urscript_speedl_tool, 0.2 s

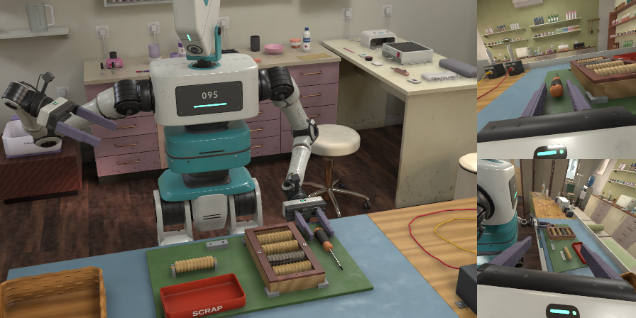R -385 574 1433, 91 40 -13, -11 -7 -99, 128. L 218 898 1408, 24 6 -97, -97 1 -24, 52. Base. Camera 927, -1 42 91, 100 3 0

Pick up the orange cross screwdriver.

speedl(in_tool([0.000, 0.000, 0.000, 0.00, 0.00, 0.00]), a=5) # right
rq_move(0) # right
speedl(in_tool([-0.006, 0.000, -0.001, 0.00, 0.00, 0.00]), a=5) # left
rq_move(151) # left
set_base([0.000, 0.000, 0.00])
